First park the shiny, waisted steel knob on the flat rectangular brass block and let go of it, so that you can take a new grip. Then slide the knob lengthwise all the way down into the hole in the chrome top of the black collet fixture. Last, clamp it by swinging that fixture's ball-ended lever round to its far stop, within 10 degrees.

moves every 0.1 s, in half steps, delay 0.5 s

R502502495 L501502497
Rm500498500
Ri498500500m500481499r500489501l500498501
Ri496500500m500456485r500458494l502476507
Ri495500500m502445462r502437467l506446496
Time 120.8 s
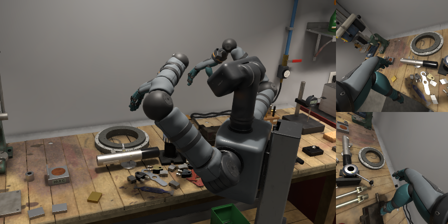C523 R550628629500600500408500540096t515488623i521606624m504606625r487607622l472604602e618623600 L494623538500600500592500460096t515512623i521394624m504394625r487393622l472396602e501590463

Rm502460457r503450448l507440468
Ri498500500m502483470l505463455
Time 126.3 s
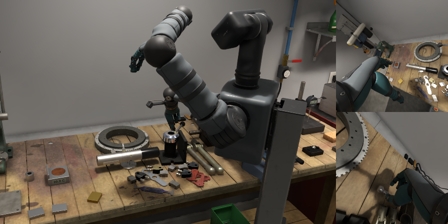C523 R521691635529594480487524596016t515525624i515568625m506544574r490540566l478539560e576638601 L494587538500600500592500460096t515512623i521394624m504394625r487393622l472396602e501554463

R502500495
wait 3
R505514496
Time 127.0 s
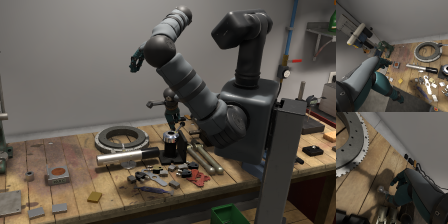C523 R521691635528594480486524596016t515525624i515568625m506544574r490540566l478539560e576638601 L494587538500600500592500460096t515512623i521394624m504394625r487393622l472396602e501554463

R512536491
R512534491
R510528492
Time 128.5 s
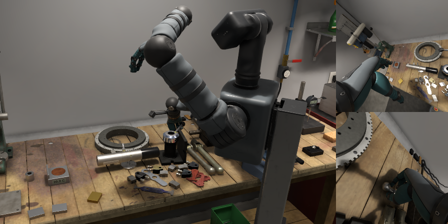C523 R524702633528594480487524596008t515531624i515565625m506544574r490540566l478539560e578642599 L494587538500600500592500460096t515512623i521394624m504394625r487393622l472396602e501554463

Rt501512496i502489496m500500497r500500497l501500497
Rt502515494i503485494
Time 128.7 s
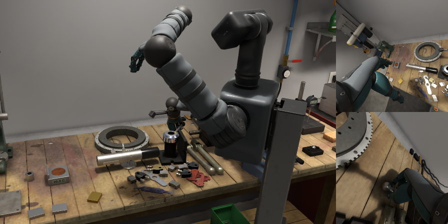C523 R524702633528594480487524596004t515534625i515562625m506544574r490540566l478539560e578642599 L494587538500600500592500460096t515512623i521394624m504394625r487393622l472396602e501554463

Ri502486495m500500497r500500497l501501497
Rt501515495i502486495m500500497r500500497l501500498
Rm500500497l500500498
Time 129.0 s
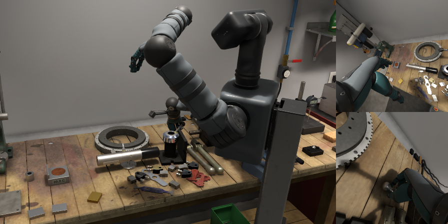C523 R524702633528594480487524596003t515534625i515561626m506544574r490540566l478539560e578642599 L494587538500600500592500460096t515512623i521394624m504394625r487393622l472396602e501554463

Rm500500497r500500497l500500498
R499496498
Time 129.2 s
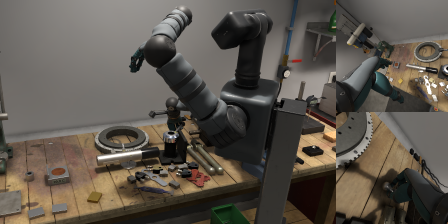C523 R524702633528594480487524596002t515535624i516560625m506544572r490540564l479539558e578642599 L494587538500600500592500460096t515512623i521394624m504394625r487393622l472396602e501554463

R494476502502494499500m500500497r500500497l500501498
R486454508503486501500
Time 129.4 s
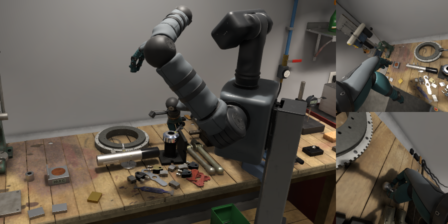C523 R524702633528594480487524596001t515536624i516560625m506544571r490540563l479539557e578642599 L494587538500600500592500460096t515512623i521394624m504394625r487393622l472396602e501554463

R481434512501482502500m500500497r499501498l500501498
R477420513501478502500
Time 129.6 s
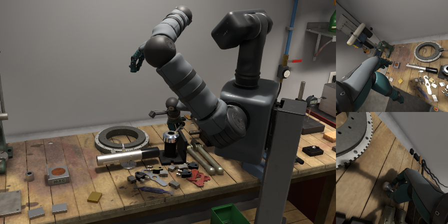C523 R524702633528594480487524596001t515536624i516560625m506544569r490540561l479540555e578642599 L494587538500600500592500460096t515512623i521394624m504394625r487393622l472396602e501554463

R475414514501476504500e491462521
R474416510501476504500m500501498r500501499l500501499
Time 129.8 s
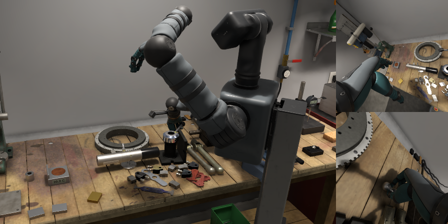C523 R524701633529594480487524596001t515536624i516560625m506544567r491540559l479540554e578641600 L494587538500600500592500460096t515512623i521394624m504394625r487393622l472396602e501554463

R470424494501474504500
R461434470501470504500
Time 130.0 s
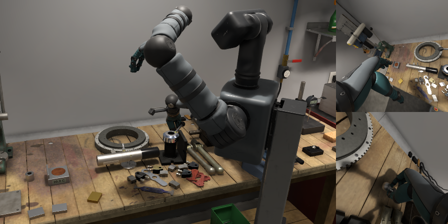C523 R522695635529594483481523595001t515536624i516560625m506544566r491540558l479541553e578638601 L494587538500600500592500460096t515512623i521394624m504394625r487393622l472396602e501554463

R452458441502466506500r500502499
R447482417502466506500
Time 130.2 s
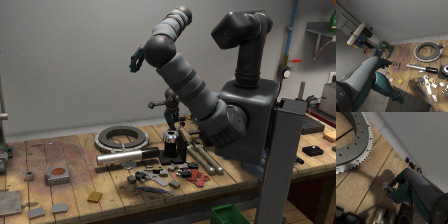C523 R520688636530594485474523594001t515536624i516560625m506544564r490541557l478541552e578637602 L494587538500600500592500460096t515512623i521394624m504394625r487393622l472396602e501554463

R449496404501468504500
R450500401501468504500
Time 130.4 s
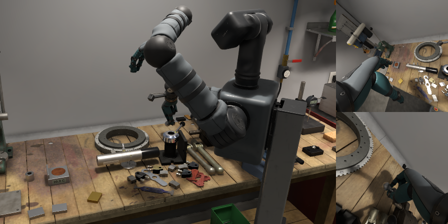C523 R516677638530595489463522590002t515536624i516560625m506545563r490542557l478542551e576632605 L494587538500600500592500460096t515512623i521394624m504394625r487393622l472396602e501554463

R449502404501468504500
R449500404501470504500
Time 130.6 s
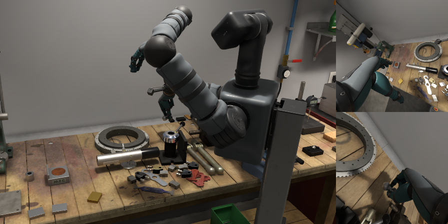C523 R511670634529595493452521585002t515536624i516560625m506545562r490542556l478542551e574631605 L494587538500600500592500460096t515512623i521394624m504394625r487393622l472396602e501554463

R451500403502470506500e454508481
R451500403502468506500
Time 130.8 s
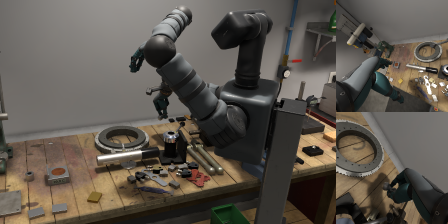C523 R505669624528596498441519578002t515536624i516560625m506545562r490543556l478542551e572633603 L494587538500600500592500460096t515512623i521394624m504394625r487393622l472396602e501554463

R451500403501468504500
R449500404500468504500
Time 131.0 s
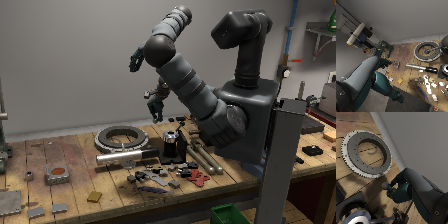C523 R499669614527596502431518570002t515536624i516560625m506545562r490543556l478542551e568635601 L494587538500600500592500460096t515512623i521394624m504394625r487393622l472396602e501554463

R449500406500468504500
R451500405502468506500
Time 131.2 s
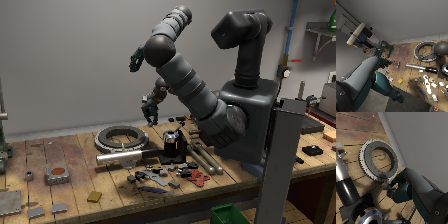C523 R493669603525597506423516562002t515536624i516560625m506545562r490543556l478542551e563637599 L494587538500600500592500460096t515512623i521394624m504394625r487393622l472396602e502554463

R451500403502468506500
R451500403501470504500
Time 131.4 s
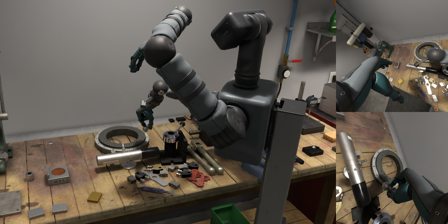C523 R488669593522597510416514552002t515536624i516560625m506545562r490543556l478542551e558638596 L494587538500600500592500460096t515512623i521394624m504394625r487393622l472396602e502554463

R451500405501470504500
R451500405502468506500e451488456
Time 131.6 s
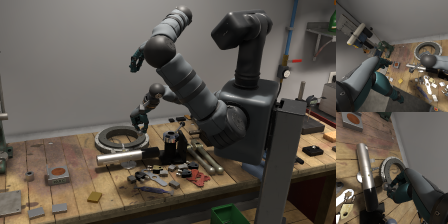C523 R483669585520597511411513544002t515536624i516560625m506545562r490543556l478542551e555639594 L494587538500600500592500460096t515512623i521394624m504394625r487393622l472396602e502554463

R451500405500468506500e453484454
R451500405500468506500
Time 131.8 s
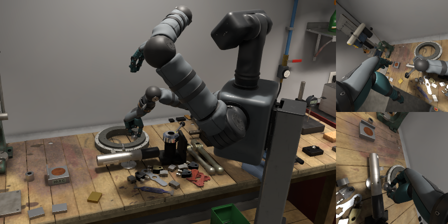C523 R476669572516598515405511530002t515536624i516560625m506545562r490543556l478542551e547640587 L494587538500600500592500460096t515512623i521394624m504394625r487393622l472396602e502554463

R451500405502468506500
R452500407502468506500
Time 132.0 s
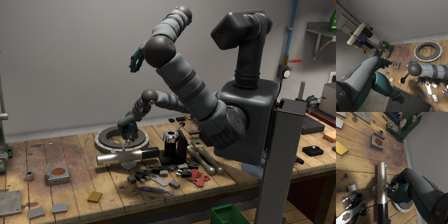C523 R471669561513598518402510519002t515536624i516560625m506545562r490543556l478542551e541639582 L494587538500600500592500460096t515512623i521394624m504394625r487393622l472396602e502554463

R452504407500468504500e460470445
R456510412500468504500e461456453
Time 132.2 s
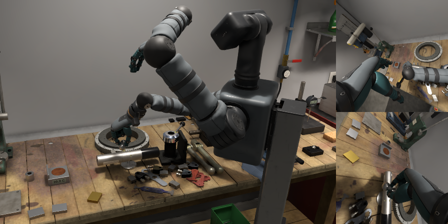C523 R465669551509598520400508506002t515536624i516560625m506545562r490543556l478542551e536638576 L494587538500600500592500460096t515512623i521394624m504394625r487393622l472396602e502554463

R466526432500468506500e471460468
R476544453500470506500t503515495e484474480
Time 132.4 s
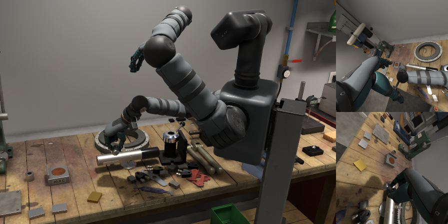C523 R459669540505598521400506494002t515536624i516560625m506545562r490543556l478542551e532637570 L494587538500600500592500460096t515512623i521394624m504394625r487393622l472396602e502554463

R489558476500474504500e493488492
R499564492500476504500e499496503
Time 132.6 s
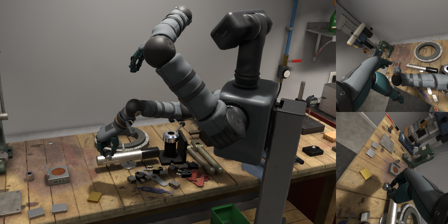C523 R455669533502597522401505485002t515536624i516560625m506545562r490543556l478542551e530636566 L494587538500600500592500460096t515512623i521394624m504394625r487393622l472396602e502554463

R505568502500478504500e503504507
R506566504500480504500
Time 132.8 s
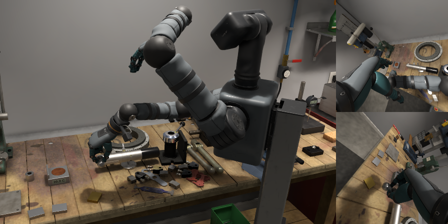C523 R449670522498597523404504473002t515536624i516560625m506545562r490543556l478542551e525631561 L494587538500600500592500460096t515512623i521394624m504394625r487393622l472396602e502554463

R505558502501484502500
R504546500501486502500
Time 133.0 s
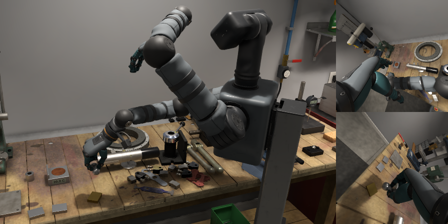C523 R445676516492597523409502459002t516536624i516560625m506545562r490543556l478542551e523628558 L494587538500600500592500460096t515512623i521394624m504394625r487393622l472396602e502554463

R504526499
hold
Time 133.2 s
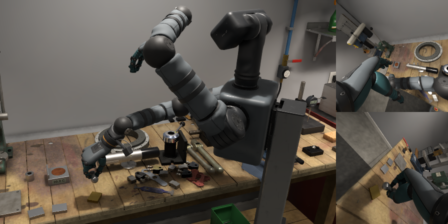C523 R445684515489597522413501451002t516536624i516560625m506545562r490543556l478542551e524629558 L494587538500600500592500460096t515512623i521394624m504394625r487393622l472396602e502554463

hold
hold
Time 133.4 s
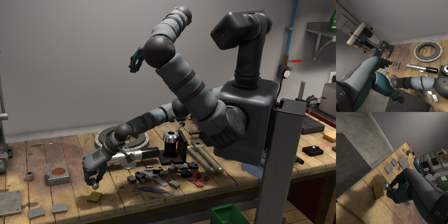C523 R445691516486597521417500445002t516536624i516560625m506545562r490543556l478542551e525632558 L494587538500600500592500460096t515512623i521394624m504394625r487393622l472396602e502554463

hold
hold
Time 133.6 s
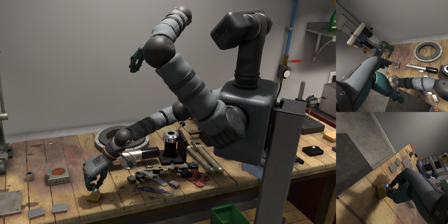C523 R445694516485597521419500442002t516536624i516560625m506545562r490543556l478542551e525633557 L494587538500600500592500460096t515512623i521394624m504394625r487393622l472396602e502554463

R505500502
Rt500515495
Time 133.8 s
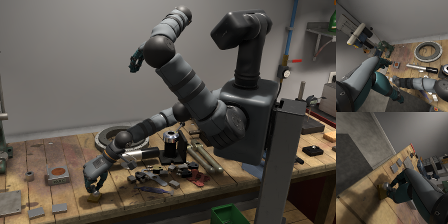C523 R445695516484597521419500441002t516536624i516560625m506545562r490543556l478542551e525633557 L494587538500600500592500460096t515512623i521394624m504394625r487393622l472396602e502554463

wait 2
R503508503497500497500
R502516506494500496500
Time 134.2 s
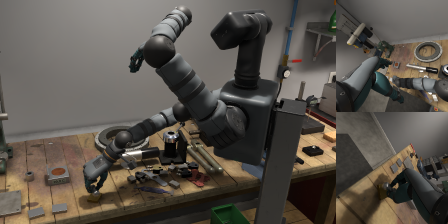C523 R445695516485597521419500441002t516536624i516560625m506545562r490543556l478542551e525633557 L494587538500600500592500460096t515512623i521394624m504394625r487393622l472396602e502554463

R502518506492500497500
R502516506492500497500
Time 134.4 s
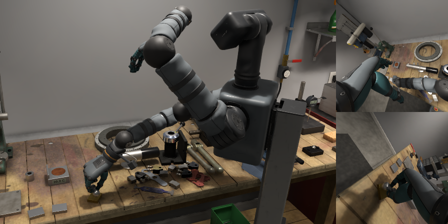C523 R445695516485597521419500441002t516536624i516560625m506545562r490543556l478542551e525633557 L494587538500600500592500460096t515512623i521394624m504394625r487393622l472396602e502554463

hold
hold
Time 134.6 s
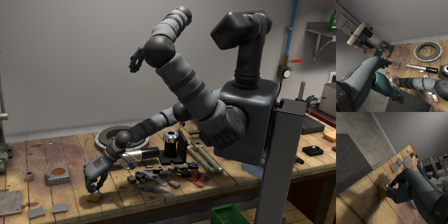C523 R446696516485597521419500441002t515536624i516560625m506545562r490543556l478542551e525633557 L494587538500600500592500460096t515512623i521394624m504394625r487393622l472396602e502554463

hold
hold
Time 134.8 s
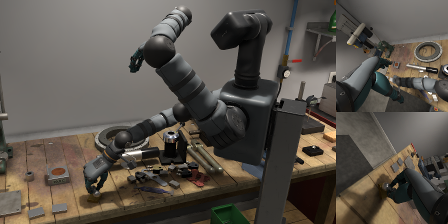C523 R445698517487597518419500441002t515536624i516560625m506545562r490543556l478542551e526634556 L494587538500600500592500460096t515512623i521394624m504394625r487393622l472396602e502554463

hold
R503502501t501508498i501493498
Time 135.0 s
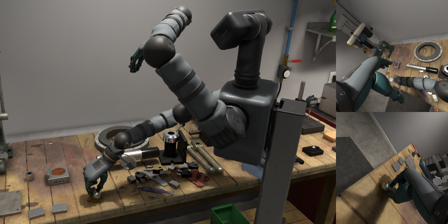C523 R445699517488598515419499441002t515536624i516560625m506545562r490543556l478542551e526635556 L494587538500600500592500460096t515512623i521394624m504394625r487393622l472396602e502554463

Rt500499500i500499500
Ri500501500
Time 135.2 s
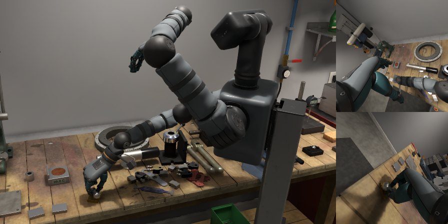C523 R445699517488598515419499441002t515536624i516560625m506545562r490543556l478542551e526635556 L494587538500600500592500460096t515512623i521394624m504394625r487393622l472396602e502554463

Rt500499500i500502500
Rt500499500i500502500
R504502499t500498500i500503500
Rt500491500i499507500m500499504r500498504l500499503
